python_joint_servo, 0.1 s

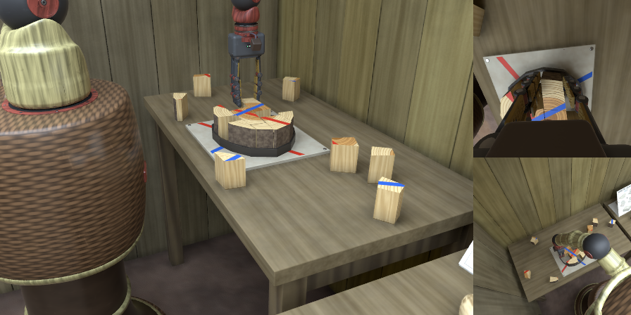R joints -32 19 39 90 -1 31 -67, 493 288 89, 1 0 -100, 99 16 1, 46. Torso joints 194. Base. Camera 258 -904 497, 15 88 -44, 98 -17 -1
arm.servo_j([-0.558, 0.333, 0.679, 1.571, -0.012, 0.550, -1.165])
arm.gripper.move(0.046)
torso.move(0.194)
base.move(0.000, 0.000, 0.000)

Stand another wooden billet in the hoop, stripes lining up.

arm.servo_j([-0.557, 0.330, 0.679, 1.573, -0.010, 0.549, -1.167])
arm.gripper.move(0.057)
